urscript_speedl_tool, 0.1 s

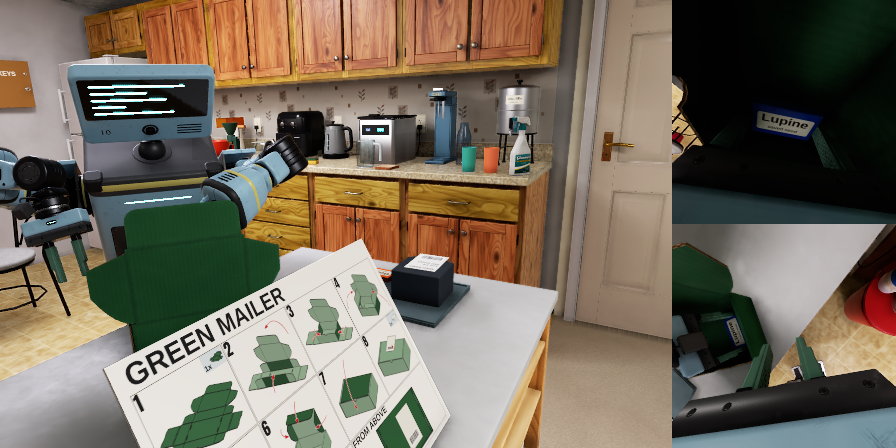R -540 314 876, 27 94 -22, -94 21 -26, 34. L -374 427 882, -36 92 -16, 38 -2 -93, 83. Base. Camera 469, -1 25 97, 100 3 0

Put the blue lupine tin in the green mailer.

speedl(in_tool([0.000, 0.000, 0.000, 0.00, 0.00, 0.00]), a=5) # right
rq_move(177) # right
speedl(in_tool([0.022, 0.002, 0.049, 0.01, 0.03, -0.01]), a=5) # left
rq_move(77) # left
set_base([0.000, 0.000, 0.00])
